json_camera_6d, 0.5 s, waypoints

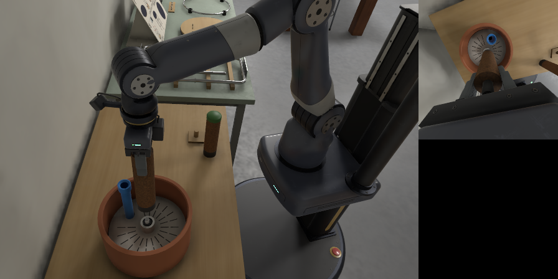R -144 46 682, -9 71 70, -4 -70 71, 47. Base. Camera 839, 8 -71 -70
{"arm": {"position": [-0.144, 0.046, 0.682], "rotation": [-0.995, -0.039, -0.090, -0.037, -0.703, 0.711], "gripper": 0.047}, "base": [0.000, 0.000, 0.000]}

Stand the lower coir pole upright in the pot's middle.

{"arm": {"position": [-0.150, 0.078, 0.701], "rotation": [-0.995, -0.031, -0.099, -0.049, -0.703, 0.710], "gripper": 0.038}, "base": [0.000, 0.000, 0.000]}
